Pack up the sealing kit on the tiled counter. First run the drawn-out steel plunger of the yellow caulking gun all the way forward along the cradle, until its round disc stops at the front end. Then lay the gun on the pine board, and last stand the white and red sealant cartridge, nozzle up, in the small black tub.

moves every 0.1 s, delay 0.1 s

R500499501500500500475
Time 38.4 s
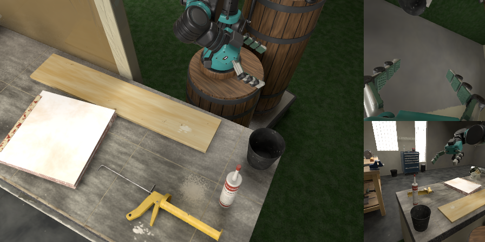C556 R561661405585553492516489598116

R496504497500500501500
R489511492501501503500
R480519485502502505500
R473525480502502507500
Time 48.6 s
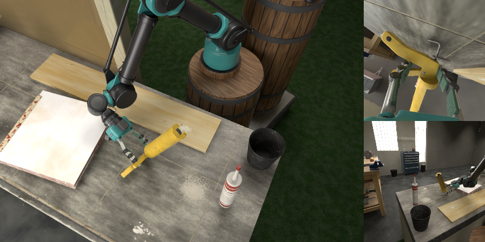C556 R466753380568545442555521581063

R498503501
R499502501
hold
hold
R499491503502500503500
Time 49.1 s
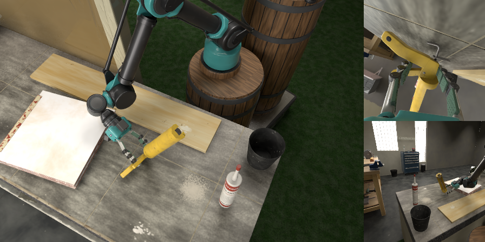C556 R465754380568545442555521581063

R500482508505500505500
R505481520508499508500
R507488532510498510500
R508494540512498511500
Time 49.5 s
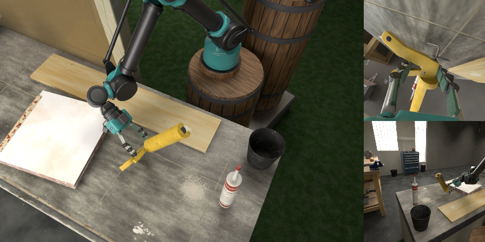C556 R466749385564555446553519583063

R508498543513498512500
R509499544513497512500
R508499543512497512500
R508499542512498512500
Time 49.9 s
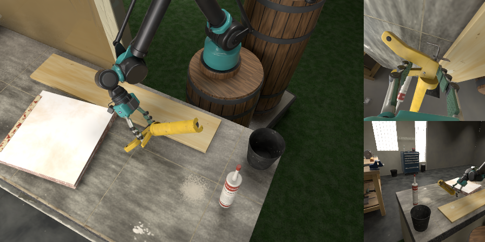C556 R469749405552577463547511588063

R508499540513498512500
R508499538513498511500
R507498537513497511500
R507498535513497512500
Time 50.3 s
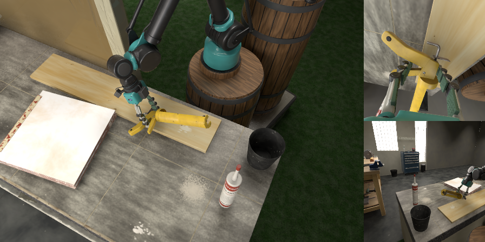C556 R472749423537591480543502590063

R507497533513498512500
R507497533513498512500
R506498532512498511500
R506502529511498510500
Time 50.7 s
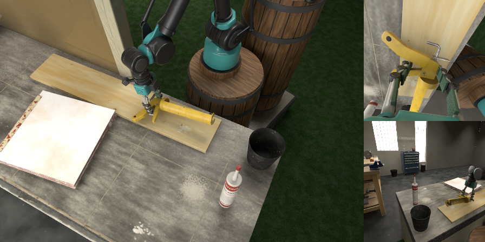C556 R474749436521598498540493591063

R505506524509498508500
R503511513505499505500
R501513503502500501500
R500510500
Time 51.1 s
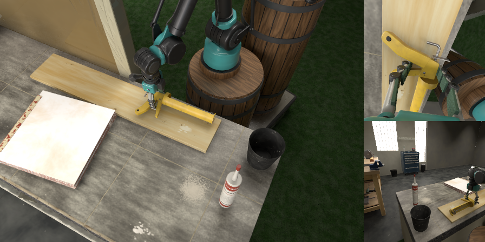C556 R476754447508599512539486591063

R501507500500500499510
R501504500499500500505
hold
R501498500
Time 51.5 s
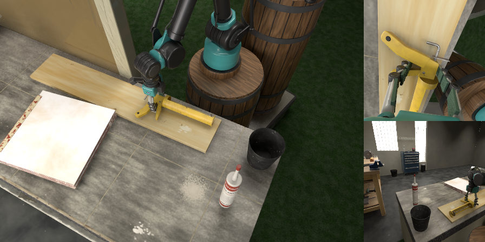C556 R476757446508599512539486591069

R500498500500499499513
R498500500500492499500
R497502501499486500500
R498502501499490500500
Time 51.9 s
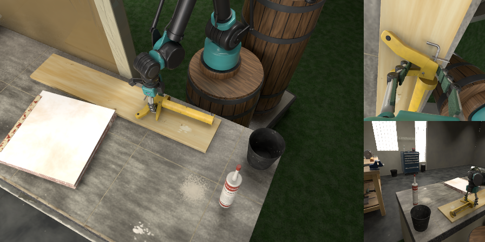C556 R475757446508599512532486594068

hold
hold
hold
hold
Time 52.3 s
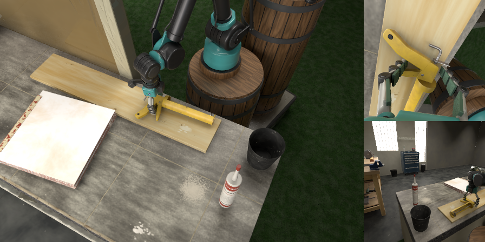C556 R475758447507599512526486596086

hold
R500487499
R499474497
R499463495
R501456490500498501500
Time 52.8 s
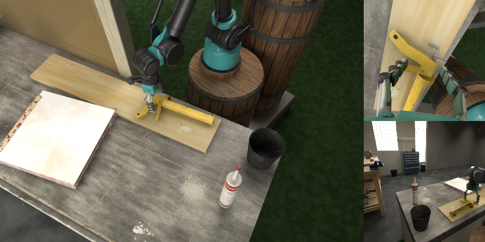C556 R474753446507599512526486596086

R512460481498493503500
R523469471497489504500
R530479465496486505500
R534486462495484506500
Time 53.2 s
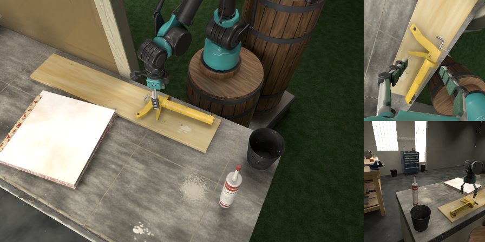C556 R481735435501599511515489598086

R536489461495483506500
R535490461495483505500
R535490461495484505500
R536489461494484505500
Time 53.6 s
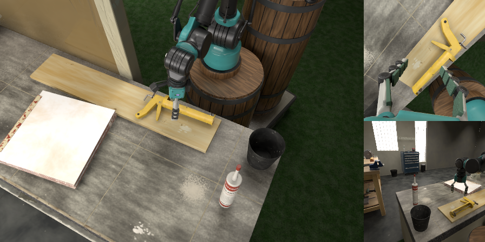C556 R496731418490599503490496599086

R536489460494483505500
R536489461495483505500
R535489461495483505500
R535489461495483505500
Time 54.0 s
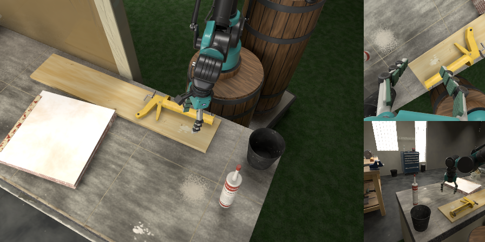C556 R511726401482598493466500594086

R536489460495483505500
R536489460495483505500
R536489461494483505500
R536489461494483505500
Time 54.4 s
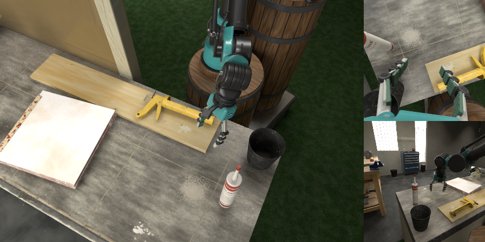C556 R527722384477595482443502582086

R535489461495483505500
R535489461495483505500
R534490463495484505500
R532491466496485504500
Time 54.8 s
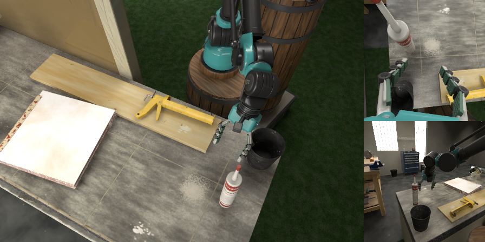C556 R540718368475592471426501567086

R524492474497489503500
R515494483497493502500
R508497492498496501500
R503498498499498500500
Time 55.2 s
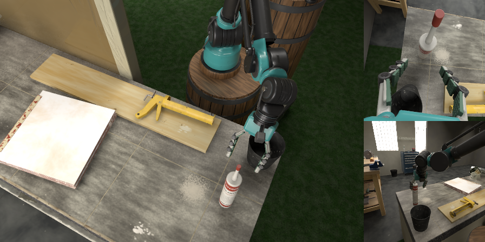C556 R551715356475589462416499554086

hold
hold
hold
hold
R499499502
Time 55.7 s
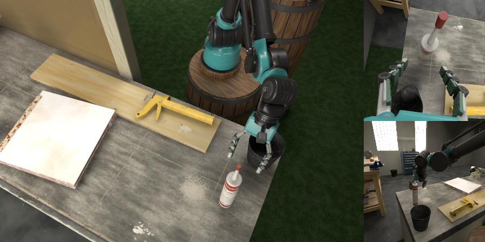C556 R551715356476589462415500553086

R498499502
hold
hold
hold
R496501494
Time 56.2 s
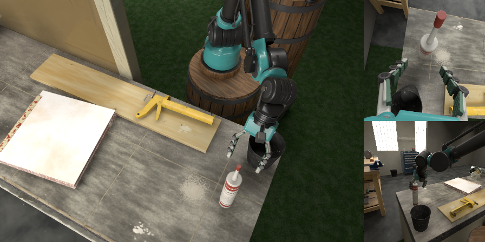C556 R551715356476589462415500553086

R491504487
R488507483
R487507482
R487507482
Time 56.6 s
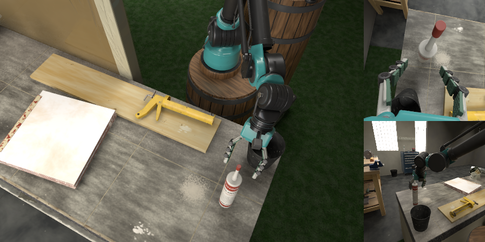C556 R548717351476589462415500553086

R489506483
R491504486
R492503490
R496501495
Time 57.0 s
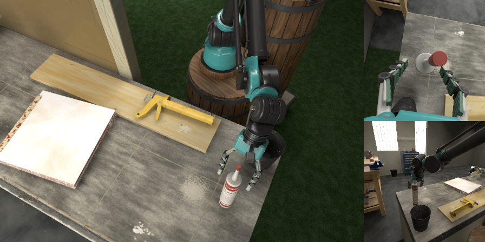C556 R543720343476589462415500553086

hold
hold
R500498502500500500460
R500499501500500500460
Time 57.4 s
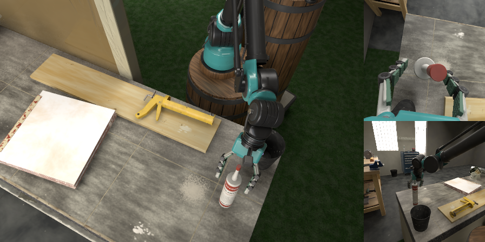C556 R542721342476589462415500553086

R500499501500500500460
R500498501499500500460
hold
R500499501500500500500
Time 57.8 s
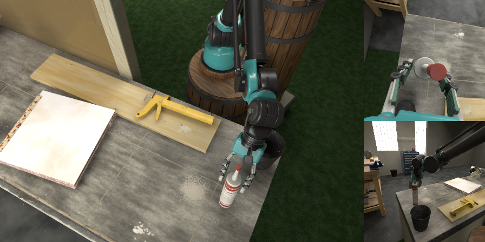C556 R542721342476589461415500553061

hold
hold
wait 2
R500488501
R502477502500499500500
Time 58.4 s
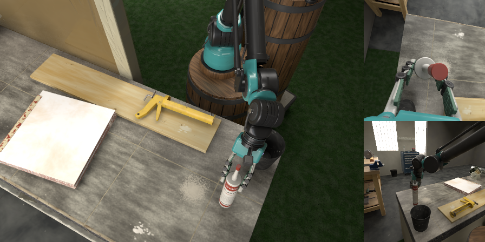C556 R542721342476589461415500553048

R508466503500496500500
R515458504500492500500
R522456506499489500500
R526457507499487500500
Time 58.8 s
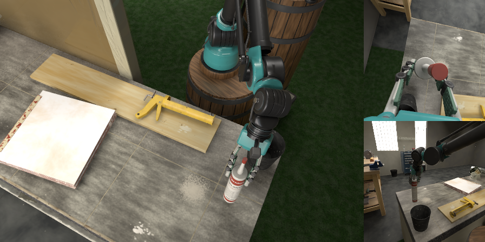C556 R545708342479590461412500547048

R528458507499485500500
R529460507499485500500
R534466508499485500500
R539473509500485500500
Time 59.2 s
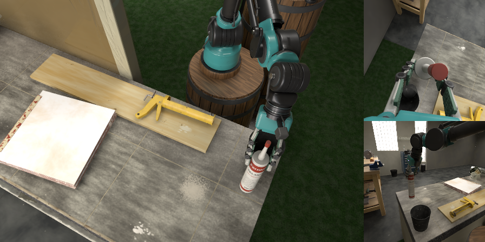C556 R558690345488589457404500527048

R543482510500485500500
R546491511499485499500
R545497511499487499500
R539500510500489500500
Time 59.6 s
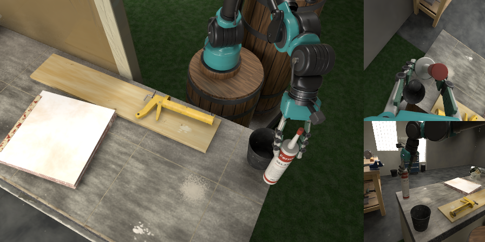C556 R577682349498589455400500504048

R530501508500492500500
R520500505500494499500
R509499503
hold
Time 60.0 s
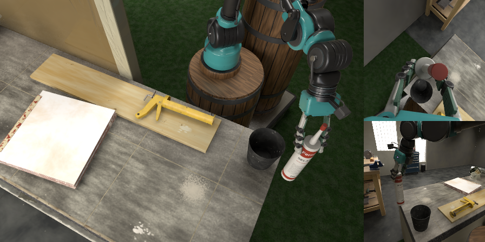C556 R591683352504589455400500491048

hold
hold
R496497512
R491497525
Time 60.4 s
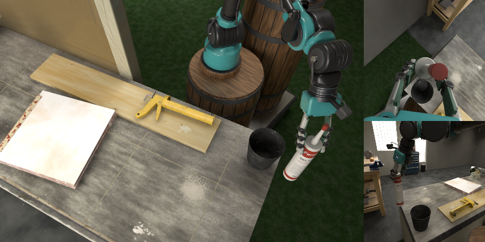C556 R591683352505589455400500490048

R487497537
R484498544
R482498549
R482500549
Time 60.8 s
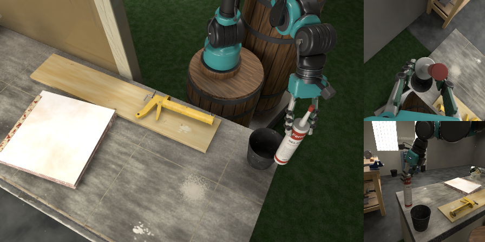C556 R585683369505589454400500490048

R485512541
R489526530
R495539516
R499547505
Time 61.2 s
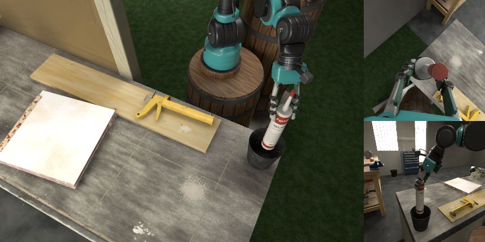C556 R579692385505589454400500490048

R501548501
R500544501
R500533501
R500523501
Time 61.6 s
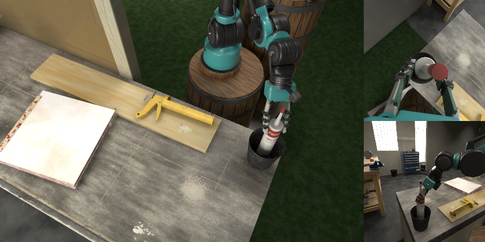C556 R579713385505589454400500490048

R500515501
R500509501500500500531
R500504501
hold
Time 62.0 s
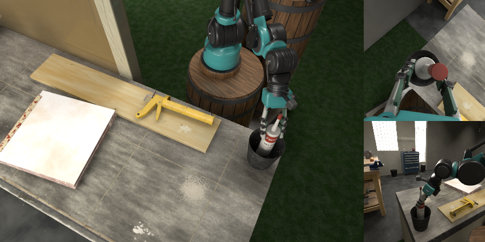C556 R579720385505589454400500490048

hold
hold
hold
hold
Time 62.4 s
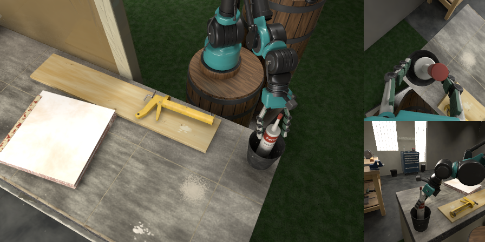C556 R579720385505589454400500490074

hold
hold
hold
hold
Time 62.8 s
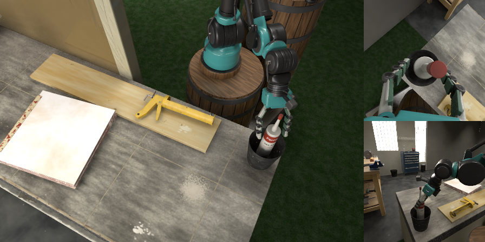C556 R579720385505589454400500490079

hold
hold
R501499500
hold
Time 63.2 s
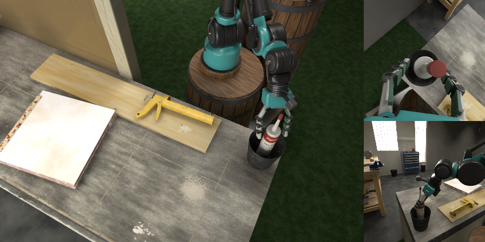C556 R579720385505589454400500490079

hold
hold
hold
R499495508
R498490517
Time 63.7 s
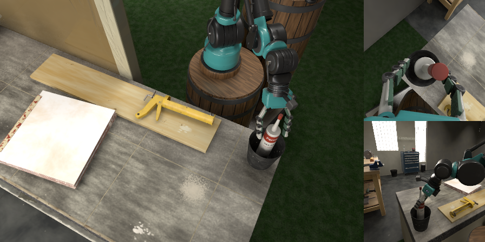C556 R579720385505589454400500490079

R497485525
R497482530
R497482531
R498484528
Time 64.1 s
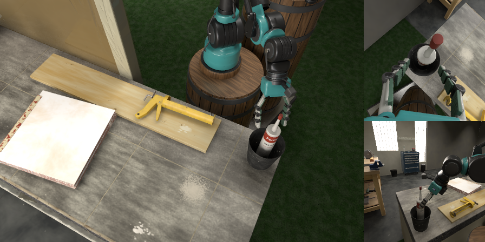C556 R578714395505589455400500490079

R499488521
R499492513
R500495506
R500498502
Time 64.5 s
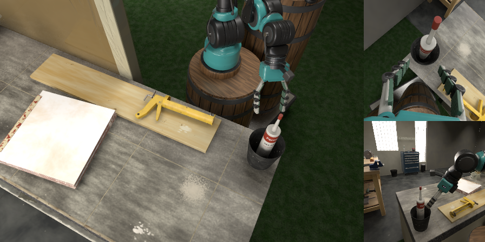C556 R577709405504589454400500490079

hold
hold
hold
hold
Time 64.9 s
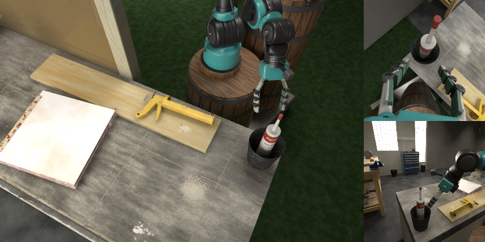C556 R577709405505589454400500490079

hold
hold
hold
hold
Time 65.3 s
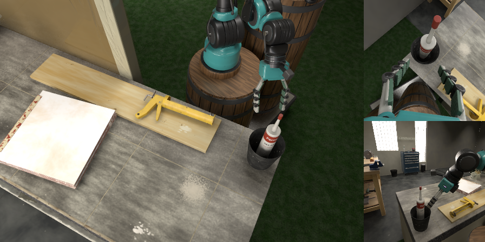C556 R577709405505589454400500490079

done
